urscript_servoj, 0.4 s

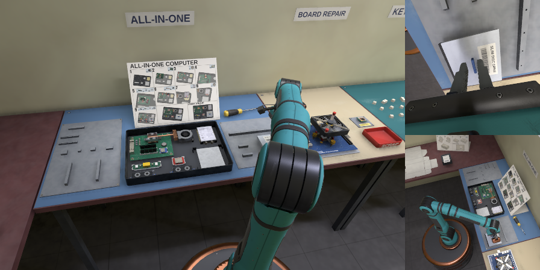R joints 22 -9 116 0 74 60, 516 -181 72, 0 1 -100, 99 14 0, 20. Camera -293 213 786, 75 -8 -65, -7 -100 3
servoj([0.3801, -0.1594, 2.0188, 0.0041, 1.2853, 1.0521])
rq_move(210)

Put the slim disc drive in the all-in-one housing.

servoj([0.4049, -0.1433, 2.0182, -0.0024, 1.2675, 1.0293])
